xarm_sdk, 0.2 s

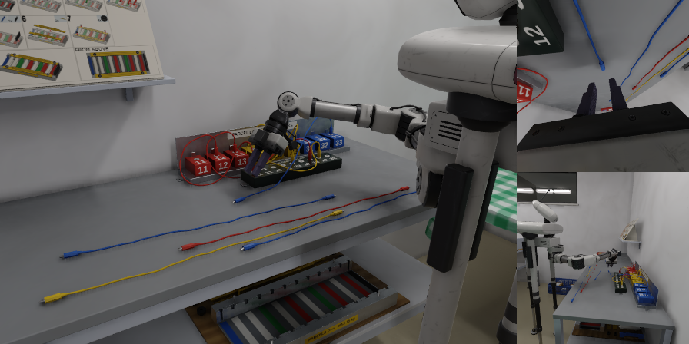R 749 155 86, -11 63 -77, -98 -17 -1, 24. Base. Camera -209 723 511, 79 -49 -36, -52 -85 0
arm.set_servo_cartesian([748.7, 154.8, 86.1, -179.6, 39.6, -79.8])
arm.set_gripper_position(184)
base.move(0.0, 0.0, 0.0)

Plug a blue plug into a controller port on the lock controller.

arm.set_servo_cartesian([747.0, 157.4, 59.0, -179.8, 40.0, -80.2])
base.move(-0.1, 0.0, 0.0)
